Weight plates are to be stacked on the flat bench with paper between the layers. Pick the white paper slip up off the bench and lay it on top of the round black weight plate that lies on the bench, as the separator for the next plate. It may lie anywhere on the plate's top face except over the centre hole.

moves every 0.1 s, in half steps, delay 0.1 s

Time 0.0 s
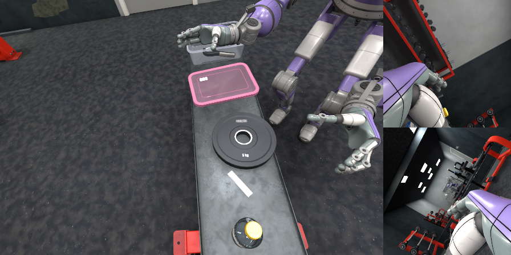C557 R492585383452482414413495550096t515488623i521606624m504606625r487607622e584596467 L561593297404483478477503597096t515512623i521394624m504394625r487393622e669602357

hold
Rm500498500
Ri498500500m500481499r500489501
Ri496500500m500456485r500458494
Ri495500500m502444462r502436467
Rm502458456r503448447
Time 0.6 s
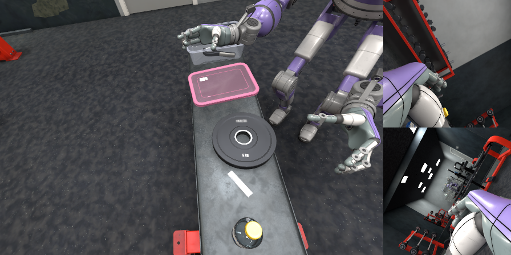C557 R492585383452483414413495550081t515488623i517606624m504562610r488564614e584596467 L561593297404483478477503597096t515512623i521394624m504394625r487393622e669602357

Ri498500500m502482468r502477457
Rr501496478
Rm500499494r500499493
Rm500500496r500500495
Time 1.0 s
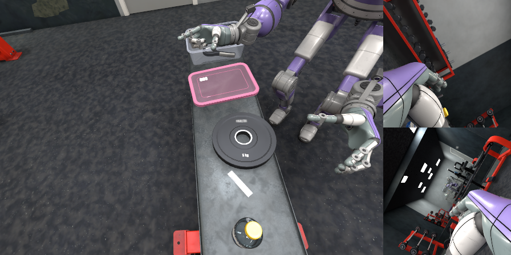C557 R492585383452483414413495550072t515488623i516605624m506544578r490539570e584596467 L561593297404483478477503597096t515512623i521394624m504394625r487393622e669602357

Re509502492
Rm500500498r500501498e521508481
Re530510473
R502500496500498500500t500504501i500496501
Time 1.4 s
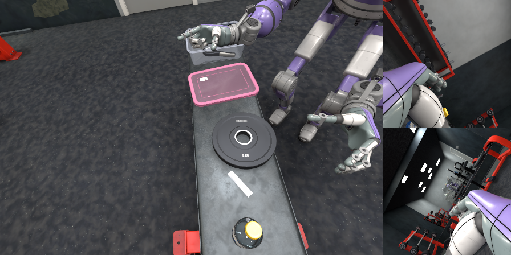C557 R492585383452483414413495550072t515488623i516605624m506544574r490540566e588597463 L561594297404483478477503597096t515512623i521394624m504394625r487393622e669602357

R503502482501494502500t500510501i500491501
R508506462505488503500t500511501i500489501e465500508
R516512431509478508500t500512500i499487497
R524518412513470510500t500510495i499487489
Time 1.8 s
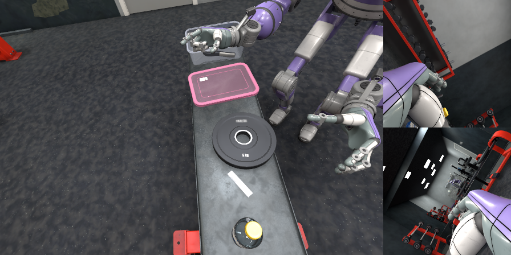C557 R495587372463485409409490539050t515502624i515590624m506544574r490540566e583598463 L561593298404483478477503597096t515512623i521394624m504394625r487393622e669602357

R528524401515466509500t500512488i501486483
R530526404516466507500t500512483i501489486
R533528407518466506500t501509487i502490493
R537532409521466506500t501511492i501491498
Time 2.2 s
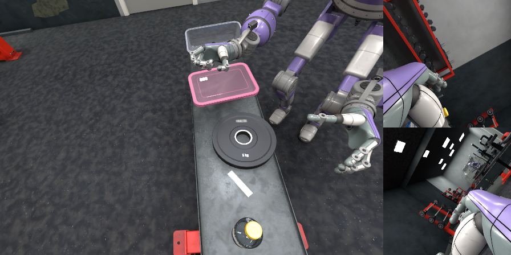C557 R501592354483493402403482518030t516515609i516576608m506544574r490540566e572600459 L561593298404483478477503597096t515512623i521394624m504394625r487393622e669602357

R536534414522468505500t501509498i501496500
R535536416523470507500t500502499i500497499
R536538420523472507500t500505498i501492497m500500498r500500498
R537542424525472506500t500499500i500499500m501500500r501500500
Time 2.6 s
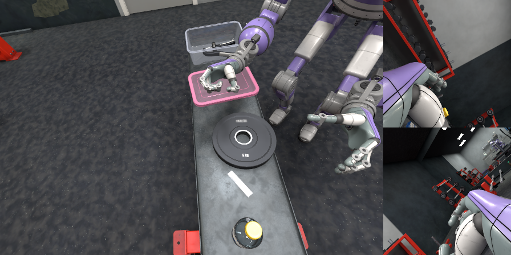C557 R511601334507510401403476491017t517523606i517567606m506544573r490540565e572603447 L561593297404483478477503597096t515512623i521394624m504394625r487393622e669602357

R536546430528474503500t500502500m500500501r500500501e533514422
R533550435530476502500r500500501e491504451
R530550442531476503500e472502466
R529548446531478503500e476500463
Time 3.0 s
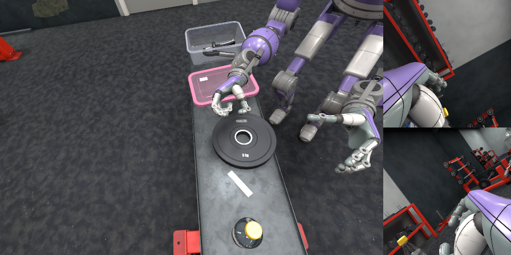C557 R518610322522528406407478472018t517524606i517570608m506544575r490540566e573605434 L561593297404483478477503597096t515512623i521394624m504394625r487393622e669602357

R524550450532480505500
R522550454533482506500
R517550461533484506500
R512548464536486507500
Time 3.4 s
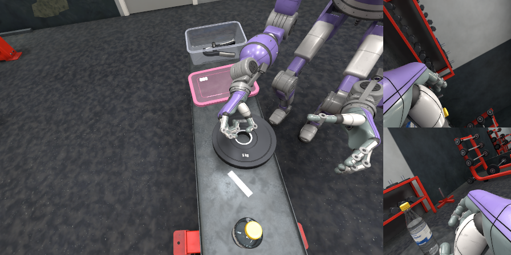C557 R523621313532549419412483455018t517524606i517570608m506544575r490540566e570605425 L561593297404483478477503597096t515512623i521394624m504394625r487393622e669602357

R507546471536488507500
R504544476536492510500
R499544480536492510500e480492462
R493540485537494511500e466490471
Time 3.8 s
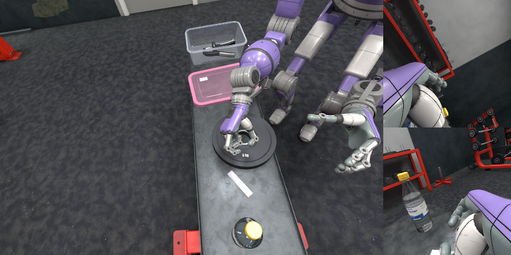C557 R524632308534569437417491445018t517524606i517570608m506544575r490540566e568604416 L561593297404483478477503597096t515512623i521394624m504394625r487393622e669602357

R484536490537498511500e460488473
R482530494536500512500e462488475
R480524498530502512500e464488480
R480516501524502511500e465488485
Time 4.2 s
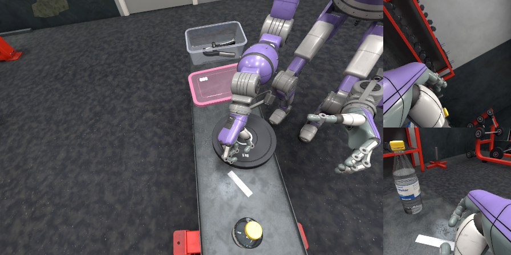C557 R520639308528585456418498443018t517524606i517570608m506544575r490540566e560601411 L561593297404483478477503597096t515512623i521394624m504394625r487393622e669602357

R486510501516502507500e472490491
R493506501511502504500e482494494
R496504501
hold
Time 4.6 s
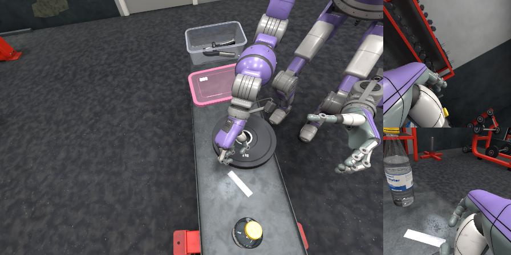C557 R518641308525590464417500444018t517524606i517570608m506544575r490540566e556600409 L561593297404483478477503597096t515512623i521394624m504394625r487393622e669602357

hold
R505502483e491494492
R509506467e481488479
R515514449e474480464
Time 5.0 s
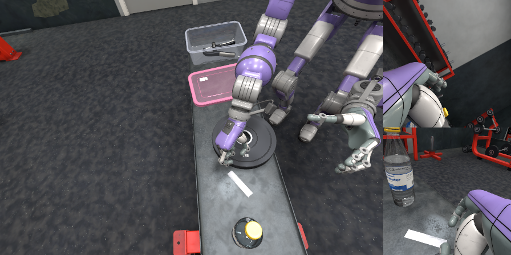C557 R519641305525590463417500444018t517524606i517570608m506544575r490540566e554598407 L561593297404483478477503597096t515512623i521394624m504394625r487393622e669602357

R519524441e475474453
R516536441e483470447
R514548450
R509556470
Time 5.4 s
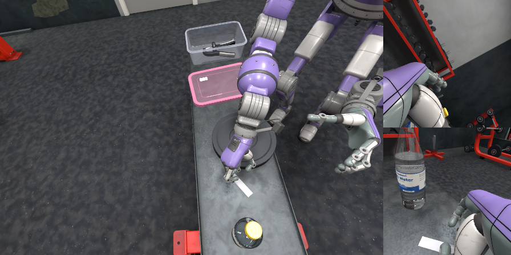C557 R522649293525590464417500444018t517524606i517570608m506544575r490540566e550593397 L561593297404483478477503597096t515512623i521394624m504394625r487393622e669602357

R507558484e502482465
R502552493e493482475
R499538498e491484479
R500526500e494488487
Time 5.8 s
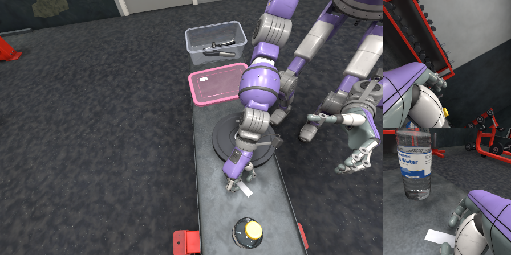C557 R523659291525590463417500444018t517524606i517570608m506544575r490540566e550589390 L561593297404483478477503597096t515512623i521394624m504394625r487393622e669602357

R501518502e495492491
R500508500
Rt500500501
hold
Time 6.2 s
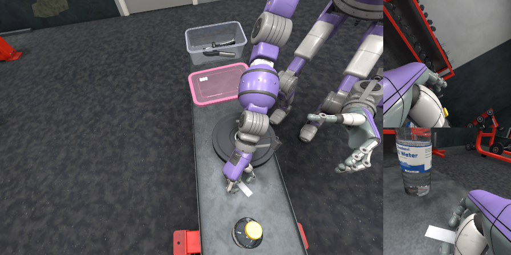C557 R523660291525590463417500444017t517524606i517569607m506544575r490540566e549588389 L561593298404483478477503597096t515512623i521394624m504394625r487393622e669602357

hold
Rt500505501i500495501
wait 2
Ri501495500
Rt500502500i501495500
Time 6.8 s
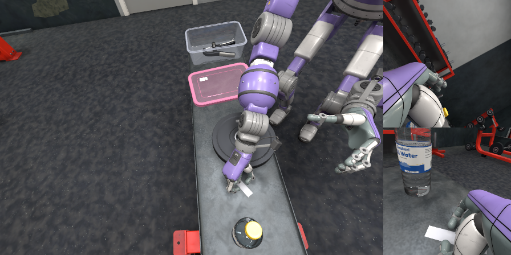C557 R523660291525590463417500444011t518528607i517565608m506543575r490540566e549588389 L561593298404483478477503597096t515512623i521394624m504394625r487393622e669602357

Ri501495500
Rt499503500i500495500
Rt499504500i500495500
Rt499504500i500495500
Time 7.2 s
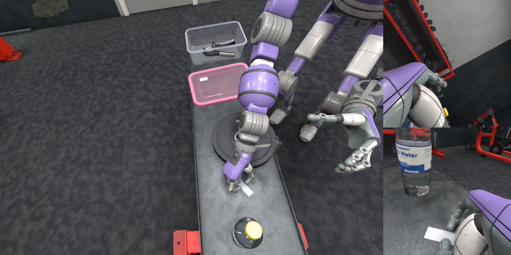C557 R523660291525590463417500444006t518531606i518559608m506544575r490540566e549588389 L561593298404483478477503597096t515512623i521394624m504394625r487393622e669602357

Rt499504500i500495500
Rt499504500i500495500
Ri500495500
Rt500503500i501495499
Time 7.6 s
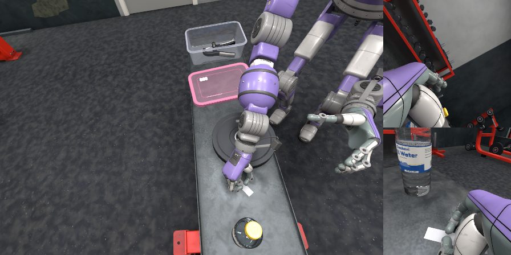C557 R523660291525590463417500444000t518535606i519554608m506543574r490540566e549588389 L561593298404483478477503597096t515512623i521394624m504394625r487393622e669602357

Rt500504500i501495499
Ri501496499
Rt499504500i500496499
Rt499500500i500499499
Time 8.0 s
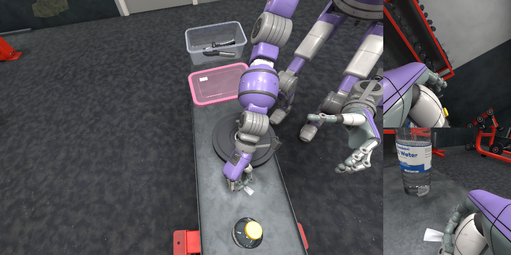C557 R523660291525590463417500444000t518538606i519550608m506543575r490540566e549588389 L561593298404483478477503597096t515512623i521394624m504394625r487393622e669602357

Rt499503499i500496498m500500498r500500498
Rt500504498i501496497m500500497r500500497
Rm500500497r500500497
Rm500500497r500500497
Rm500500497r500500497
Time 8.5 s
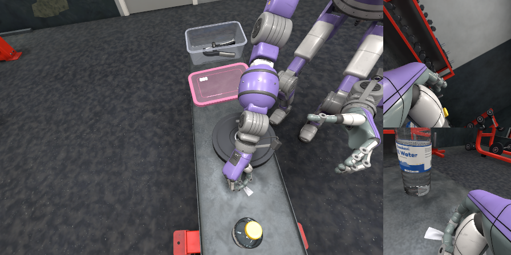C557 R523661291525590463417500444000t519538606i520550607m506544571r490540563e549588389 L561593298404483478477503597096t515512623i521394624m504394625r487393622e669602357

Rt499503499m500500497r500500497
Rm500500497r500500497
Rm500500497
R500500503m500500497r500501498
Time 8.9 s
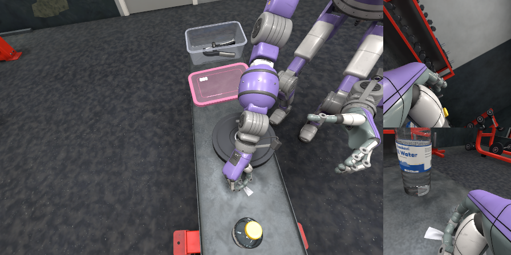C557 R523661291525590463417500444000t519538606i520550607m506544567r490540559e549588389 L561593298404483478477503597096t515512623i521394624m504394625r487393622e669602357

R500492503m500500497
R501482502m500501498r500501499
R500476500t499502499i500497498m500501500r500501500
R498468501500502500500m500500501
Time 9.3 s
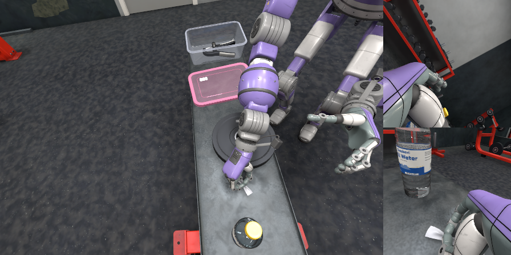C557 R523658291525590463417500444000t518538606i519550607m506544565r490541558e548589391 L561593297404483478477503597096t515512623i521394624m504394625r487393622e669602357

R498460504500506500500r500500501
R496452521500514500500m500500501
R489442547501522502500
R482444573503528500500t500503499i501496498
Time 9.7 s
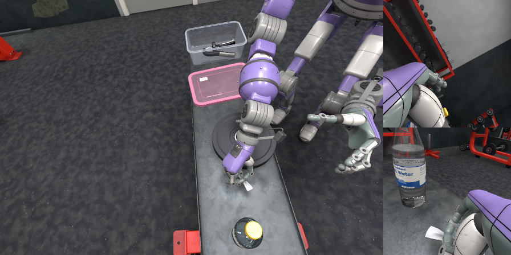C557 R522648296521590462412500452000t518538606i519550607m506544566r490542559e549594400 L561593297404483478477503597096t515512623i521394624m504394625r487393622e669602357

R476458591503530500500r500501499e494528585
R475480597500528500500m500500499e495522583
R475496600501528502500t500504498e504520582
R476506594503526500500
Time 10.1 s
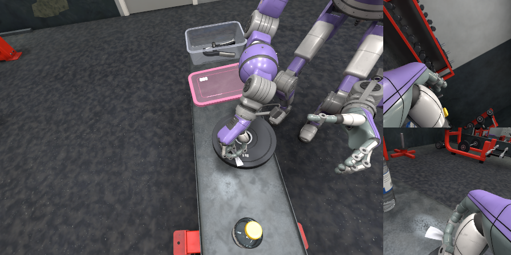C557 R516642315512590459404500471000t518538606i520550608m506544565r490542558e549599417 L561593297404483478477503597096t515512623i521394624m504394625r487393622e669602356

R480516583503524500500
R483520562502518499500r500500499
R490522542500514500500
R495516519
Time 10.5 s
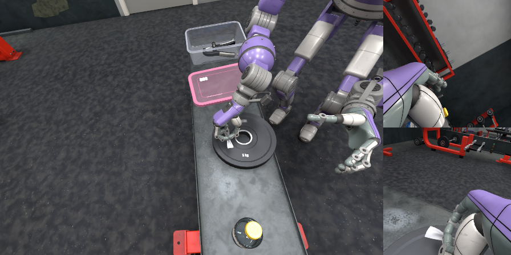C557 R512645329506591458401500485000t518538606i520550608m506544565r490542557e552601427 L561593297404483478477503597096t515512623i521394624m504394625r487393622e669602356

hold
hold
hold
R500516500
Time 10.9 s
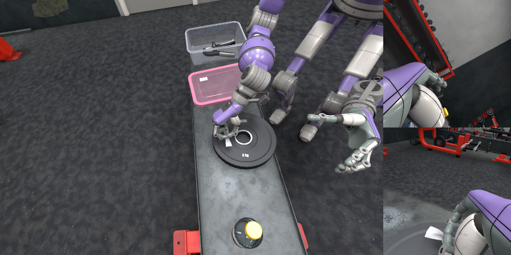C557 R512646330506591458401500486000t518538606i520550608m506544565r490542557e552601427 L561593297404483478477503597096t515512623i521394624m504394625r487393622e669602357

R500530500
R500534500
R502526499
R500520500
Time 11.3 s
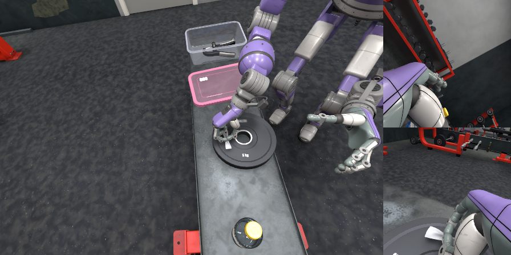C557 R512652330506591458401500486000t518538606i520550608m506544565r490542557e554602427 L561593297404483478477503597096t515512623i521394624m504394625r487393622e669602357

R500512500
hold
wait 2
Rt500502499i500498498r500500501
Rt500496500i499506500m500500504r500499504
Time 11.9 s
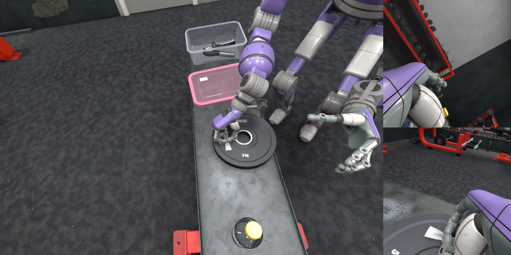C557 R512654330506591458401500486000t518538606i520550608m506544565r490542557e554602426 L561593297404483478477503597096t515512623i521394624m504394625r487393622e669602357

Rt499490501i497515500m500499507r500497507
Rt499488501i497518500m500500505r500498507
Rt499490501i498513500r500499505
Rt500495500m500500502
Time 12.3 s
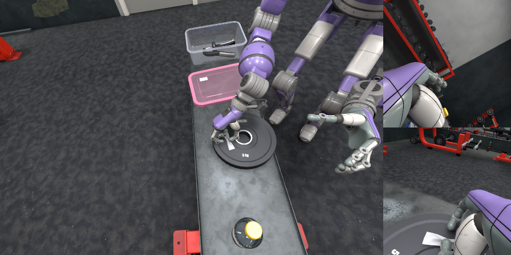C557 R512654330506591458401500486013t517527607i517567607m506544571r490540565e554602426 L561593297404483478477503597096t515512623i521394624m504394625r487393622e669602357

Rm500500504
hold
R500494500
R500484500
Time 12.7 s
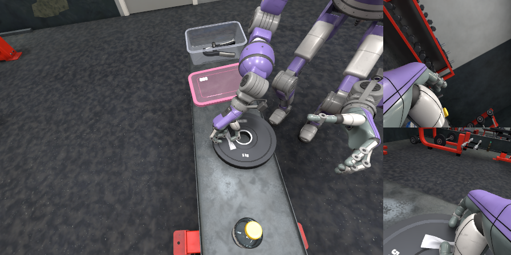C557 R512653330506591458401500486016t517525607i517568607m506544574r490540566e554602426 L561593297404483478477503597096t515512623i521394624m504394625r487393622e669602357

R503466503t499494500i499506500
R505444509t498491501i499509500e488498514
R513426520t498493500e489496524
R522416534t499496500e495498535
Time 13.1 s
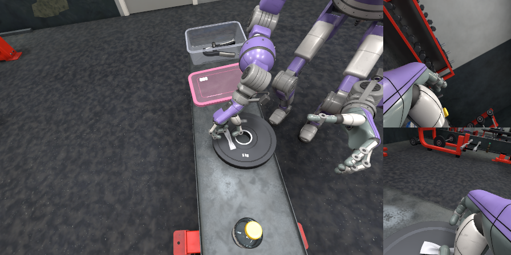C557 R514640333506591458401500486028t516517607i516577607m506544575r490540566e552602430 L561593297404483478477503597096t515512623i521394624m504394625r487393622e669602357

R532420549e501500546
R540432563502500499500e508500555
R539450561e511498552
R530468547e510496541
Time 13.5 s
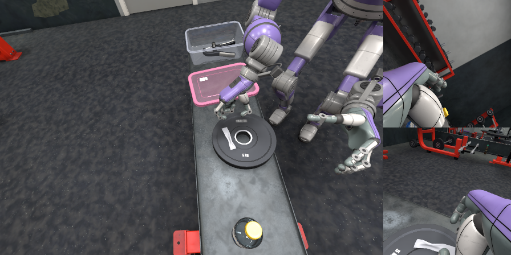C557 R521628343506591458401500486029t516516607i516577607m506544575r490540566e554601440 L561593297404483478477503597096t515512623i521394624m504394625r487393622e669602357

R517486525
R506496511
hold
hold
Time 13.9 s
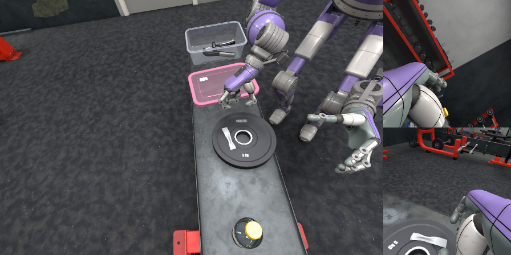C557 R523626347506591458401500486029t516516607i516577607m506544575r490540566e555601444 L561593297404483478477503597096t515512623i521394624m504394625r487393622e669602357

hold
hold
hold
hold
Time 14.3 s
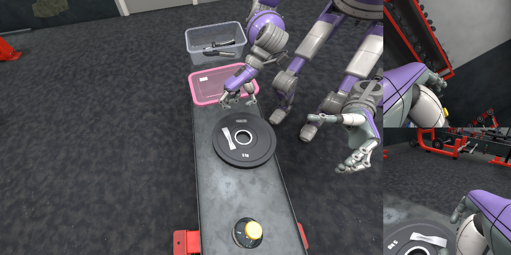C557 R523626347506591459401500486029t516516607i516577607m506544575r490540566e555601443 L561593297404483478477503597096t515512623i521394624m504394625r487393622e669602357

hold
hold
hold
hold
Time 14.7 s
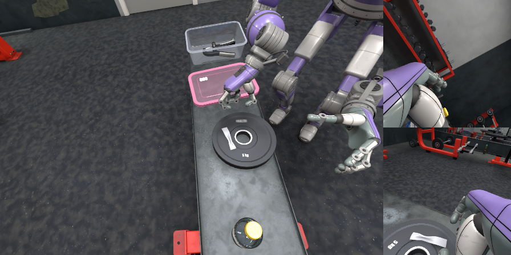C557 R523626347506591459401500486029t516516607i516577607m506544575r490540566e555601443 L561593297404483478477503597096t515512623i521394624m504394625r487393622e669602357

done
